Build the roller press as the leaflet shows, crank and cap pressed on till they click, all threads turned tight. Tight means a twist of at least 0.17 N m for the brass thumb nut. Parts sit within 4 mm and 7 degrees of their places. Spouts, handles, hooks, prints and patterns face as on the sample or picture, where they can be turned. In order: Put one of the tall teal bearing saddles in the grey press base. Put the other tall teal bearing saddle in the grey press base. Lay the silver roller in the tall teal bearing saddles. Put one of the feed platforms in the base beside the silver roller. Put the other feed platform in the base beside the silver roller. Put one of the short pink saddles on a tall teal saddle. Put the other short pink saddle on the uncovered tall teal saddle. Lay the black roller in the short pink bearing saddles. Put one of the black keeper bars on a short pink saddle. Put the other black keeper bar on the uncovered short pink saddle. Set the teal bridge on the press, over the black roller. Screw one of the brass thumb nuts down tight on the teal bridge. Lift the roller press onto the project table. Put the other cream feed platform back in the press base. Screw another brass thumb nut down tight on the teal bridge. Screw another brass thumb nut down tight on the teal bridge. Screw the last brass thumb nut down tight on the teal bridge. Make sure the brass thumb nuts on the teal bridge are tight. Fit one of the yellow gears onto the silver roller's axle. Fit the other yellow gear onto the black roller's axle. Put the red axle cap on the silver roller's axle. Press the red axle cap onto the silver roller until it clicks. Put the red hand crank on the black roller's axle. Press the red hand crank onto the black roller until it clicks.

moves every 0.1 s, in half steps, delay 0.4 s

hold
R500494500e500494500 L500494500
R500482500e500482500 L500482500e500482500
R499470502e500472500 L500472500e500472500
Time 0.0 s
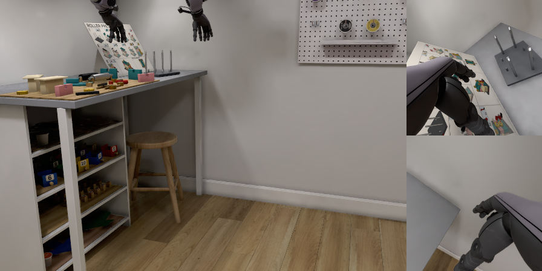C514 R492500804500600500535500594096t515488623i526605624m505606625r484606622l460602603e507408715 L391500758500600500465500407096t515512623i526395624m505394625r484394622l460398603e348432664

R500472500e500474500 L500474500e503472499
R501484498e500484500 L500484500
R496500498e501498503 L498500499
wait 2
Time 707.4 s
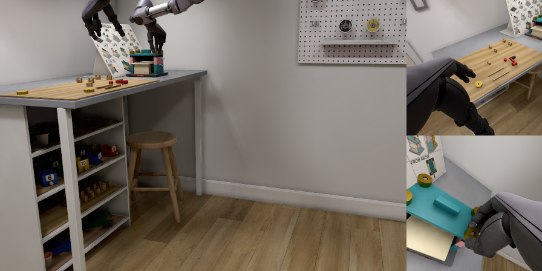C514 R437513761499600501545500589017t515531624i522563625m505563625r488543555l472540551e494450692 L423494579525591534584497446096t515510624i526396625m505396626r489460566l473462559e502421521

R501498498500532500500
R501498498498532499500
R501500498498532499500
R501498498500532500500
R503498499500528500500
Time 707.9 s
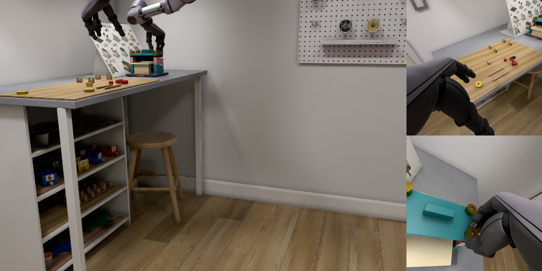C514 R437513761500600501570500572017t514531624i522563625m505563625r488543555l472540551e485449694 L423494579525591534584497446096t515510624i526396625m505396626r489460566l473462559e502421521

R503498499500520500500t510538481
R500498500500514500500
R500498500498512499500
R500500500500498500500
hold
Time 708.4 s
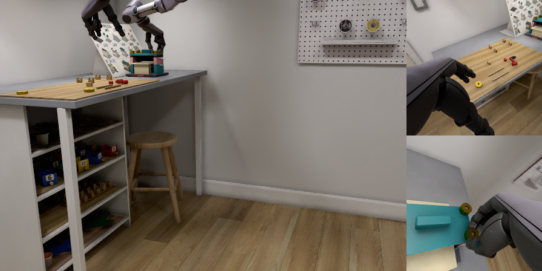C514 R437513760500600501586500551017t512530624i522562625m505563625r488543555l472540551e478448696 L423494579525591534584497446096t515510624i526396625m505396626r489460566l473462559e502421521

hold
hold
hold
R500498500500506500500
R503498499498512499500
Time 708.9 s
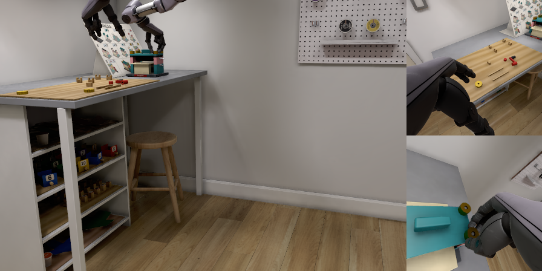C514 R437513760500600501587500549017t514530624i522562625m505563625r488543555l472540551e477448697 L424494578526590534584496446096t515510624i526396625m505396626r489460566l473462559e502421520

R503498499498514499500
R500500500500496500500
hold
hold
hold
Rt510539481i498478491
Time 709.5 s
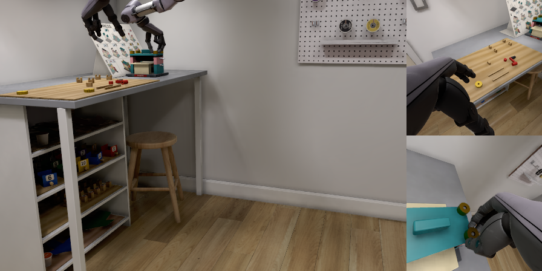C514 R437513760500600500590500544017t513530624i522562625m505563625r488543555l472540551e476447698 L423494579525590534584497446096t515510624i526396625m505396626r489460566l473462559e502421521

R500500500500504500500
R500498500500508500500
R501498498500510500500
R501498498500512500500
R500498500500512500500
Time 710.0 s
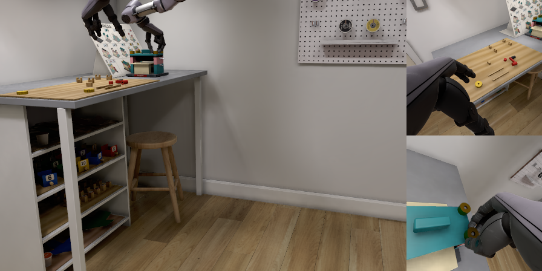C514 R437513760500600500588500548017t514530624i522562625m505563625r488543555l472540551e477447697 L424494579526590534584497446096t515510624i526396625m505396626r489460566l473462559e502421520

R500500500500496500500
hold
hold
hold
hold
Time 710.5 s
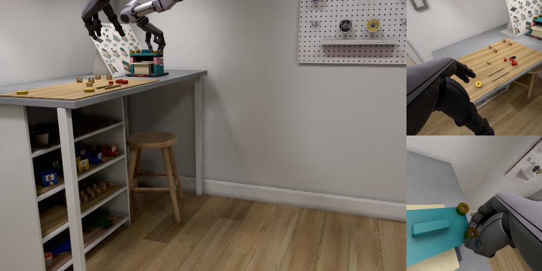C514 R437513760500600501591500541017t515530624i522562625m505563625r488543555l472540551e475447698 L423494579525590534584497446096t515510624i526396625m505396626r489460566l473462559e502421520

Rt505525491i499486495m500488495
Rt501504499i500498499m500498499
Rt500499500i500501500m500501500
hold
Rt501500500i500501500
Rt501500500m500501500
Rt501497500i500504500m500504500
Rt500493500i501508500m500508500r500498504l500498503
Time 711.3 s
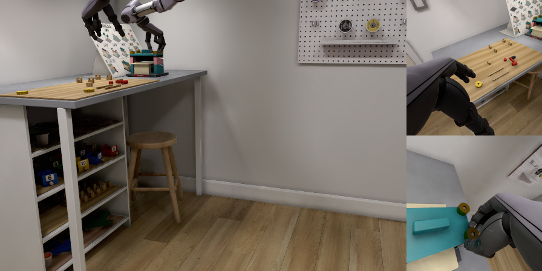C514 R438513760500600501590500544021t515528624i522564625m505564625r488543555l472540551e476447697 L424494579526590534584497446096t515510624i526396625m505396626r489460566l473462559e502421521

Rt500491500i501510500m500510500r500497506l500499504
Rt499494500i501506500m500506500r500498507l500499505
Rt500498500m500502500r500499506l500499505
Rl500499504
Rr500500503l500499503
hold
Rr500500501
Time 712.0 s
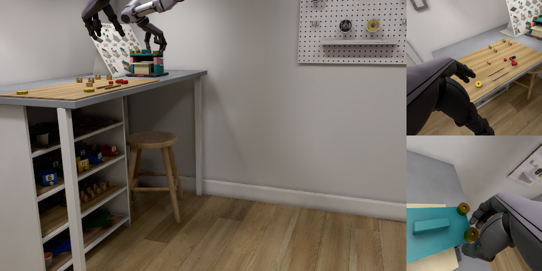C514 R437513760500600501590500544040t515519624i523574626m505575625r489541561l473539555e476447697 L424494579526590534584497446096t515510624i526396625m505396626r489460566l473462559e502421520

R500498500
hold
hold
R500500500500476500500
R502500501498454499500t500502500i500498500m500498500
R504502497498444499500t500505500i499494500m500495500
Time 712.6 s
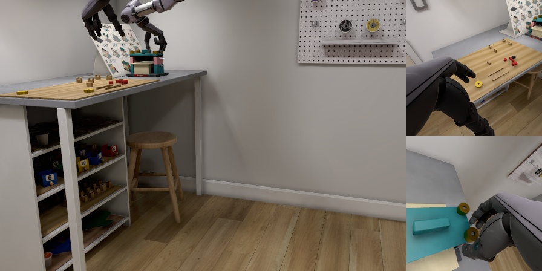C514 R437513760500600501590500544040t515519624i523575626m505575625r489540566l473538559e476447697 L424494579526590534584497446096t515510624i526396625m505396626r489460566l473462559e502421520

R500500500500446500500t500505500m500495500
R500500500502466501500t500505500i499494500m500495500
R500500500t500504500i499494500m500495500
Rt499504500i499494500m500495500
Rt500505500i499494500m500495500
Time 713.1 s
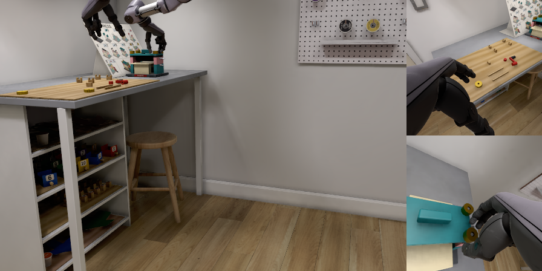C514 R438513760501600500575500567036t515521625i523572626m505572625r489540566l473538559e483449695 L424494579526590534584496446096t515510624i526396625m505396626r489460566l473462559e502421520

Rt500500499i500499500m500495500
Rm500495500
Rt501510498i499493498m500497498
Rt502525493i499485496m500491495r500500497l500500498
Rt503532489i499482494m500487493
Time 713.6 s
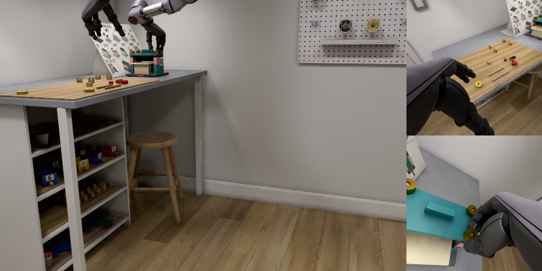C514 R438513760500600500564499577022t515527625i522564626m505564625r489540566l473538559e487449693 L423494579526590534584497446096t515510624i526396625m505396626r489460566l473462559e502421520

Rr500500497l500500497
Rm500486494r500500497
R500500500498506499500l500500498
R500500500498512499500t505530488r500500497l500500498
R502500501500514500500t505532487i498481493m500485493r500500497l500500498
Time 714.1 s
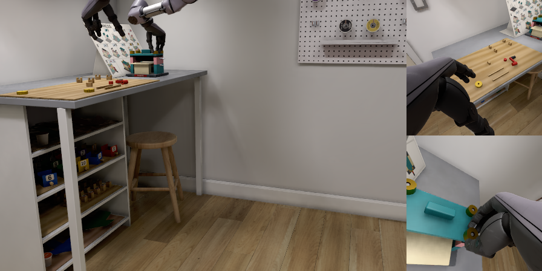C514 R438513760500600500564500577018t514529624i522562626m505562625r489540563l473538557e487449693 L423494579525590534584497446096t515510624i526396625m505396626r489460566l473462559e502421520

R503500499500514500500t507535485i498480492m500483492l500501498
R501500498500514500500t508539482i498478491m500481491r500501497l500501498
R501500498500516500500t508541480i498477490m500481490l500501498
R503500499500516500500t509540480m500480490
R503500499498514499500t510540480r500501499l500501499
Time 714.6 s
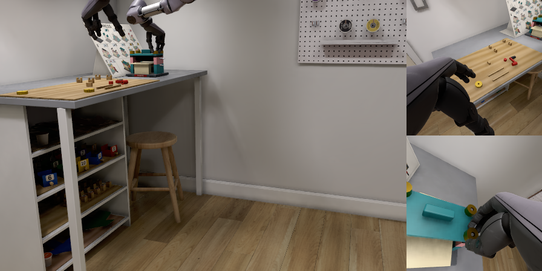C514 R437513760500600500570500572018t513529624i522562626m505562625r489540559l473538554e485449694 L423494579525591534584497446096t515510624i526396625m505396626r489460566l473462559e502421520

R503500499498510499500
R501500498500508500500
R501500498500508500500t513540480r500501500l500501499
hold
R501500498500506500500
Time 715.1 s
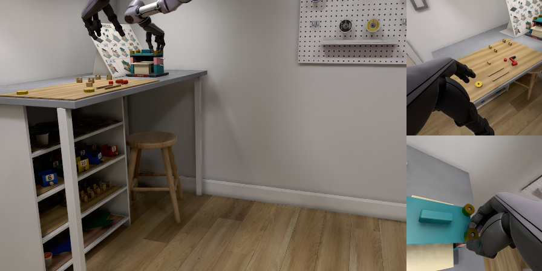C514 R437513760500600500578500563018t510529624i522562626m505563625r488542556l472539551e482449695 L423494579525590534584497446096t515510624i526396625m505396626r489460566l473462559e502421520

R500500500500506500500
R501500498498506499500
R503500499500506500500
R503500499500506500500
R501500498500506500500t505539480i498480491m500479489
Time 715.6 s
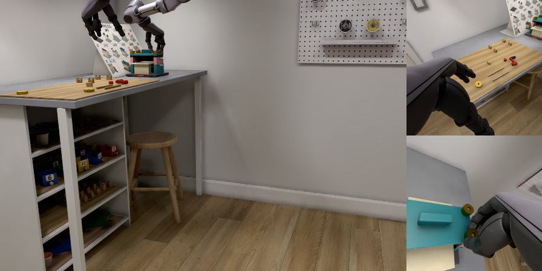C514 R437513760500600500581500559017t517530624i522561625m505563625r488543556l472540550e480448695 L423494579525590534584497446096t515510624i526396625m505396626r489460566l473462559e502421520

R500500500500500500500
hold
hold
hold
hold
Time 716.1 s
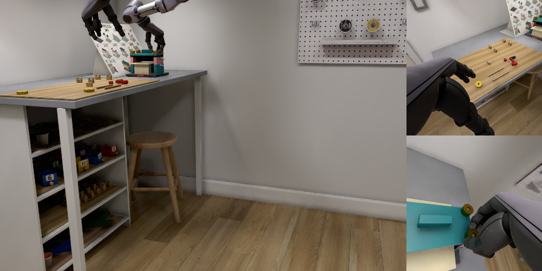C514 R437513760500600500583500556017t516530624i522560625m505563625r488543556l472540550e479448696 L423494579525590534584497446096t515510624i526396625m505396626r489460566l473462559e502421520

Rt505534485i499483493m500482491
Rt502515496i499493498m500492497
Rt500499500i500501500m500500501
Rm500501500
hold
Rt500500499i500500499m500501499
Rt500499500i500502500m500502500
Rt500496500i501507500m500506500r500499502l500499502
Rt500493500i501511500m500508500r500499505l501498505
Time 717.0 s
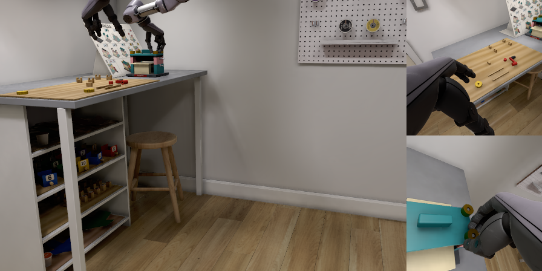C514 R438513760500600500582500557021t516527624i522562626m505564626r488543556l472540550e480448696 L424494579526590534584497446096t515510624i526396625m505396626r489460566l473462559e502421520

Rt500493500i501510500m500508500r500499505l501497505
Rm500504500r500499505l500498505
Rt499499500i500502500r500499505l500500504
Rr500499504
Rl500500502
hold
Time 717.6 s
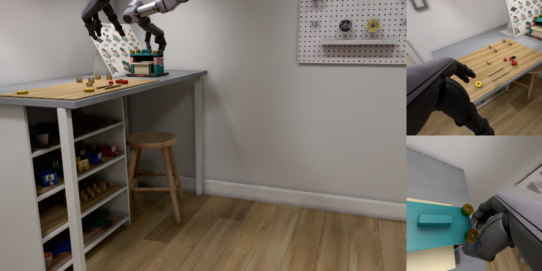C514 R437513760500600500582500557037t516520624i523573625m505573626r488542560l473538555e479448696 L424494579526590534584497446096t515510624i526396625m505396626r489460566l473462559e502421520

hold
R500498500
hold
hold
hold
R500502500t500502500i500498500m500497500
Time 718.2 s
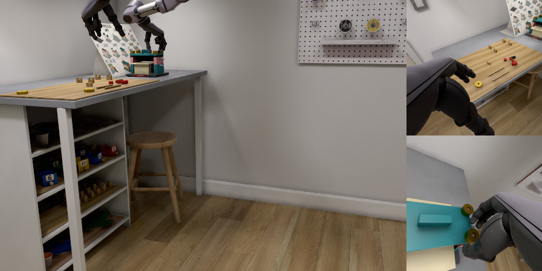C514 R437513760500600500582500557040t515519624i523575625m505575626r489541565l473537559e479448696 L424494579526590534584497446096t515510624i526396625m505396626r489460566l473462559e502421520

R501502498500498500500t500504500i500495500m500494500
Rt500504500
Rt500504500i500495500m500494500
R499500502t500503500i500495500m500494500
Rt500503500i500495500m500494500
Rt500504500i500495500m500494499
Rt500504500i500495500m500499499
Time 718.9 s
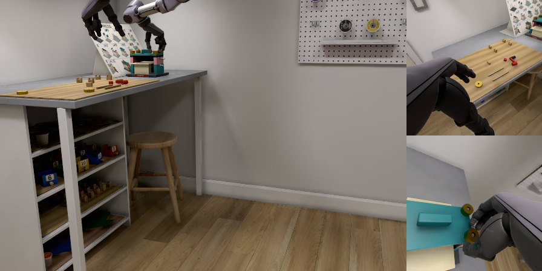C514 R438513760500600500582500557032t515523624i523571625m505570626r489541566l473537559e480448696 L424494579526590534584496446096t515510624i526396625m505396626r489460566l473462559e502421520

Rt500499500i500495500
R500500500500502500500i500495500
R500500500500506500500t501509498i500497498m500495498
R498500499500512500500t502525493i499489496m500488496r500500498l500500498
R499500497500514500500t503531489i499486494m500485494r500500497
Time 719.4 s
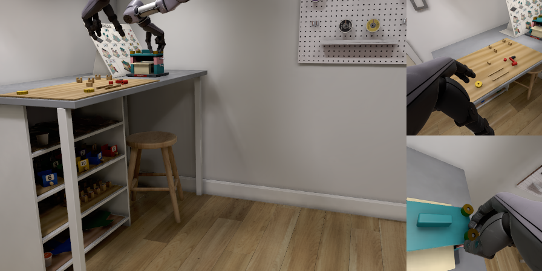C514 R438513760500600500582500557022t515526624i522563625m505564626r489541566l473537559e480448696 L424494579526590534584497446096t515510624i526396625m505396626r489460566l473462559e502421520

R501500498500514500500l500500497
R501500498500516500500t504530488i499484494m500483492r500500497
R500500500500516500500t505533486i499482493m500481491r500500497l500500498
R500500500500514500500t506537483i498481492m500479490l500500498
R501500498500514500500t507539481i498480491m500478489r500501497l500500498
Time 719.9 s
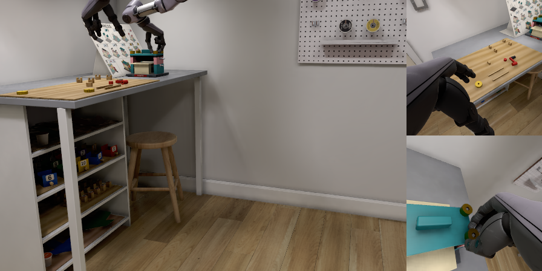C514 R437513760500600500586500551018t514529624i522561625m505564625r489541564l473537558e478448697 L423494579525590534584497446096t515510624i526396625m505396626r489460566l473462559e502421520

R501500498500516500500t508539481i498480492l500501498
R501500498498516499500r500501497l500501498
R501500498498516499500t510539482l500501498
R501500498500514500500
R501500498500510500500t511539481i498481492r500501499l500501499
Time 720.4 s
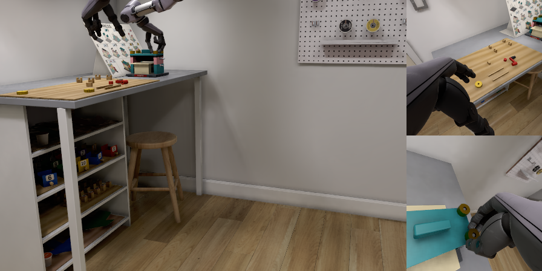C514 R437513760500600500592500539017t512529624i522560625m505564625r488541559l473537555e475447698 L423494579525590534584497446096t515510624i526396625m505396626r489460566l473462559e502421520

hold
hold
Rt513539481l500501499
hold
hold
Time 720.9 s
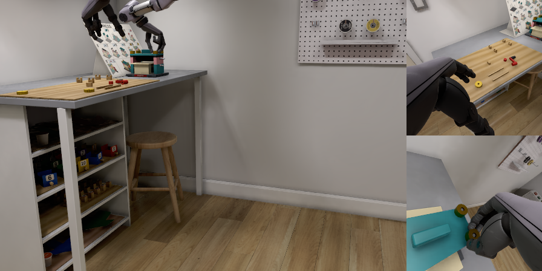C514 R438513760500600500596500528017t510529624i522559625m505564625r488542556l473539552e472445700 L424494579525590534584497446096t515510624i526396625m505396626r489460566l473462559e502421520

Rt501520493i499492497m500488495
Rt489490503i501506502m500502501l500500501
Rt490482505i500505501m500514506
Rt495483504i501509501m500514504r500498504l500498504
Rt497487502i501510501m500508501r500499505
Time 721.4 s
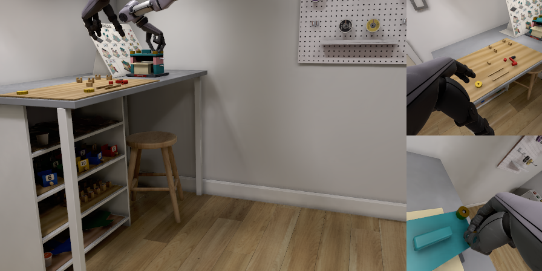C514 R438513761501600500596499527000t522546619i521554623m505554622r488543556l472540551e472445700 L424494579526590534584497446096t515510624i526396625m505396626r489460566l473462559e502421520

Rt498486502i501512502m500506500r500499505l500499504
Rt497481503i502518503m500507500r500499504l500499503
Rt498480501i502522502m500508500r500499504l500499503
Rt498482501i502524502m500505500r500499503l500499503
Rt500496500m500501500r500500502l500500502
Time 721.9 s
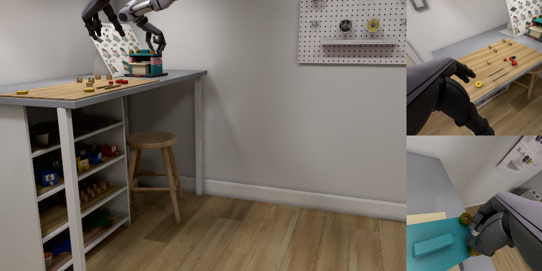C514 R438513760500600500596500527012t516536622i521558623m505568625r488541560l473538555e472445700 L424494579525590534584497446096t515510624i526396625m505396626r489460566l473462559e502421520

Rt501504500i500499500r500500502
Rt501506500i499493500r500500501
Rt501504500i499492500
Ri499494500
hold
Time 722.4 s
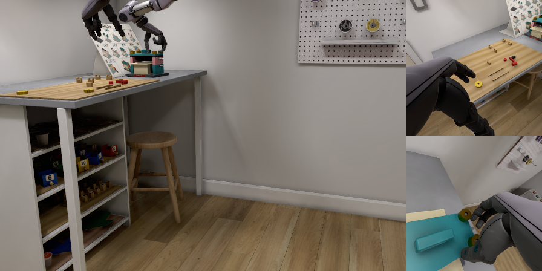C514 R438513760500600500596500527050t514514625i524583625m505575625r489540565l473537559e472445700 L424494579526590534584497446096t515510624i526396625m505396626r489460566l473462559e502421520

Ri500499500
Ri500501500
R500498500
hold
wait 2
R500482500
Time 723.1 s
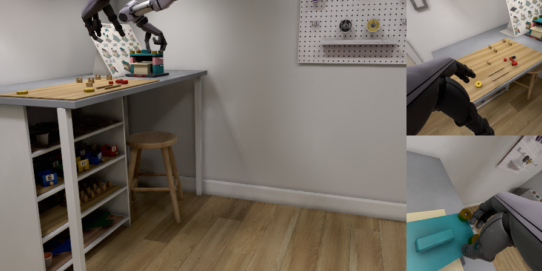C514 R438513760500600500596500527040t515519625i523574625m505574625r489540566l473538559e472445700 L424494579526590534584497446096t515510624i526396625m505396626r489460566l473462559e502421520

R501464503500496500500
R505464513500478500500
R510478525500460500500
R514490531500448500500
R514496536500442500500
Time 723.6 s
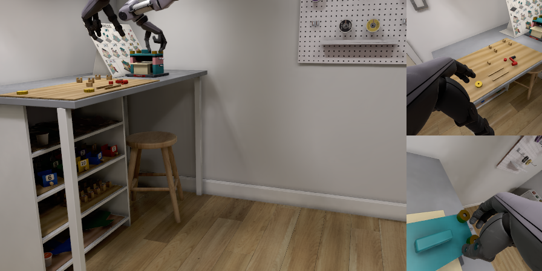C514 R437510760500600500596500527040t515519625i523574625m505574625r489540566l473538559e472445700 L424494578526590534584497446096t515510624i526396625m505396626r489460566l473462559e502421520

R512500535500444500500
R510502529502450501500
R510500525501458503500
R508500520499466502500
R505500516500476500500
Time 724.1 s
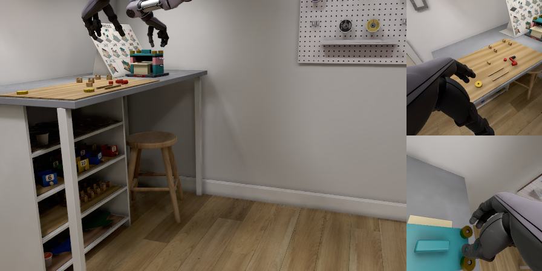C514 R440506768501600500577500564040t515519625i523574625m505574625r489540566l473538559e484446701 L424494579526590534584496446096t515510624i526396625m505396626r489460566l473462559e502421520

R502500510502486501500
R502500505502494501500
R502500501500498500500
hold
hold
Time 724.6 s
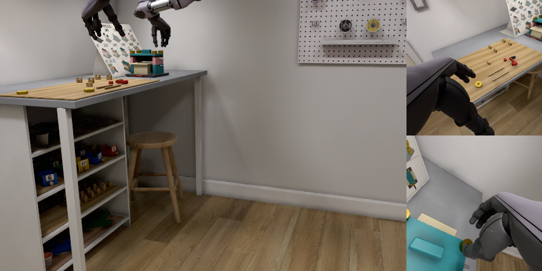C514 R442506773500600500552500585040t515519625i523574625m505574625r489540566l473538559e494445703 L424494579526590534584497446096t515510624i526396625m505396626r489460566l473462559e502421520

R500512491
R501524485
R503530481
R504526482
R503520486
R500514491
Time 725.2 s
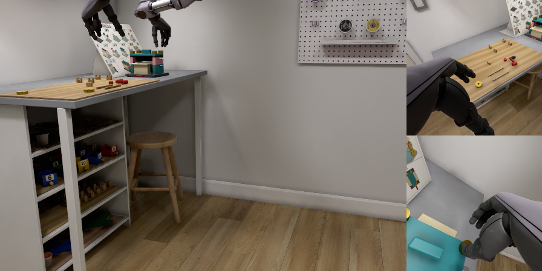C514 R443507773500600500551500586040t515519625i523574625m505574625r489540566l473538559e495445703 L424494579526590534584497446096t515510624i526396625m505396626r489460566l473462559e502421520

hold
hold
R500500500
hold
Rt500502500i500498500m500498500
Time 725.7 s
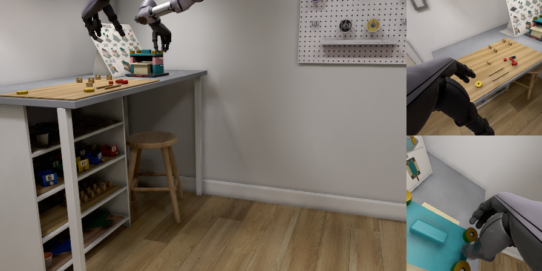C514 R443513769500600500551500586040t515519625i523574625m505574625r489540566l473538559e495447699 L424494579526591534584496446096t515510624i526396625m505396626r489460566l473462559e502421521

R501500498t500506500i499495500m500495500
Ri499495500m500495500
Rt500505500i499495500m500495500
R502498501t500505500i499494500m500495500
Rt500505500i499494500m500495500
R500500500t500505500i499494500m500495500
Rt500500499i500499500m500495500
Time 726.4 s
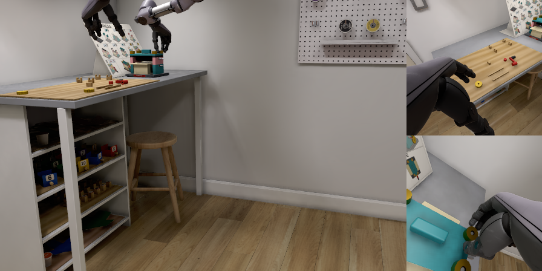C514 R443513769500600500551500586030t515524625i522569625m505569625r489540566l473538559e495447699 L424494579526590534584497446096t515510624i526396625m505396626r489460566l473462559e502421520

R500500500499502502500
Rt501517495i499490497m500493497r500500499l500500499
Rt503531489i499482494m500487493r500500497l500500497
R498500499500506500500t504531489m500487493
R498500499500512500500i499483494r500500497l500500498
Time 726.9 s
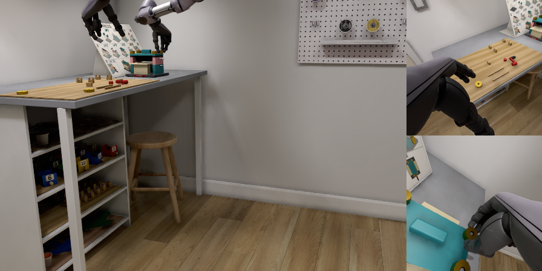C514 R443513769500600500551500586022t515527624i522565626m505563626r489540566l473538559e495447699 L424494579526590534584497446096t515510624i526396625m505396626r489460566l473462559e502421520

R498500499500514500500r500500497l500500498
R500500500500514500500t505533486i498480493m500486493l500500498
R500500500500514500500t506536484i498479492m500484492r500500497l500500498
R500500500500514500500t508539481i498477491m500482491l500501498
R500500500498516499500r500501497l500501498
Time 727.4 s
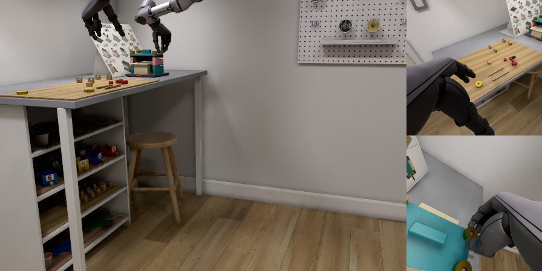C514 R443513769499600500556500583018t514530624i522564626m505562625r489540562l473538556e494447699 L424494579526590534584497446096t515510624i526396625m505396626r489460566l473462559e502421520

R500500500498516499500l500501498
R500500500500516500500r500501498l500501498
R500500500500514500500
R500500500500514500500t511539481r500501499l500501499
R501500498500514500500
